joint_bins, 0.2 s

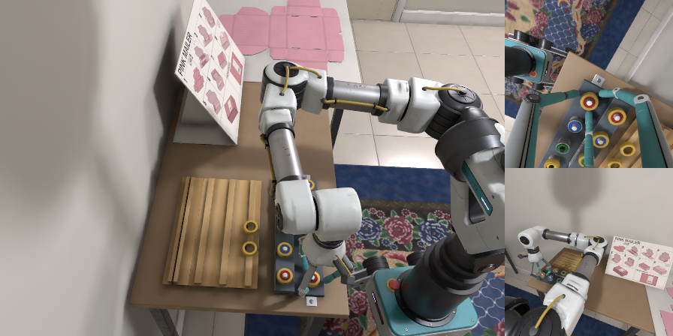R joints 109 20 -87 108 -85 93 -79, 448 51 30, 0 0 -100, 98 -21 0, 47, tips 0 -29 199, 25 15 199, -26 15 200. Torso joints 164. Camera 651 394 907, -10 -61 -79, -99 14 2

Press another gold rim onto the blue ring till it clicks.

130 129 130 127 130 130 127 70 128 127 128 129 128 128 128 128 128 128
